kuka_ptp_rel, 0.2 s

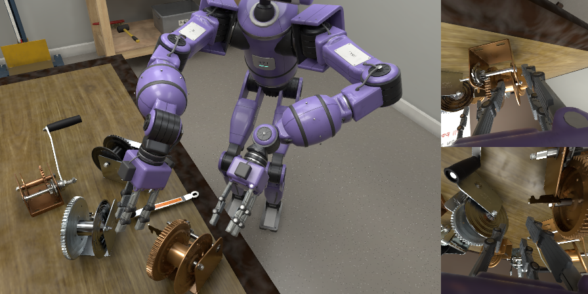R joints 132 34 -101 33 -93 72 -115, 905 -134 180, 42 -27 -86, 55 84 0, 40. L joints 120 66 -96 102 -153 44 -92, 806 84 131, 83 -19 -53, 23 97 0, 44. Torso joints 293. Camera 1415 275 907, -73 -25 -64, -32 95 1

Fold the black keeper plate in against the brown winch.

R: PTP_REL {A1 -0.74, A2 -0.25, A3 -0.09, A4 -0.02, A5 -0.21, A6 -0.67, A7 0.40}
L: PTP_REL {A1 -0.31, A2 -0.74, A3 0.02, A4 -1.29, A5 -0.03, A6 -0.55, A7 -0.15}
